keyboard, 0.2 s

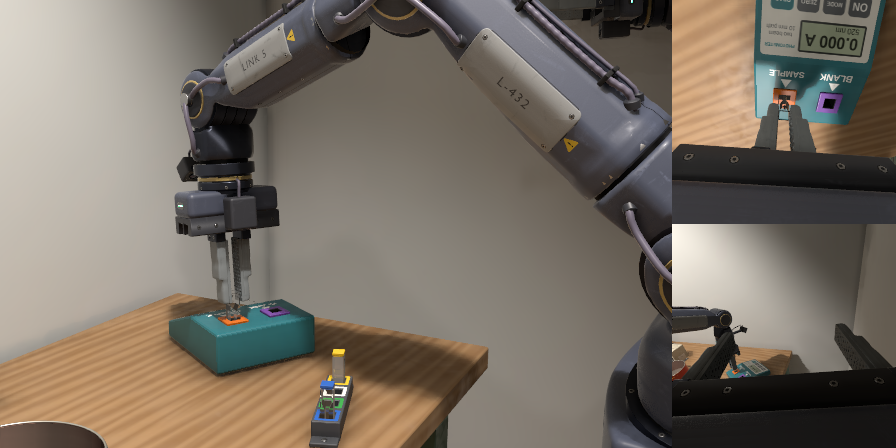R 274 -74 1066, -98 7 17, 18 5 98, 110. L -120 262 863, 6 99 -9, 84 0 54, 12. Camera 350, 0 20 98, 100 0 0

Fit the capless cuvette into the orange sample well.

L> f5 x11
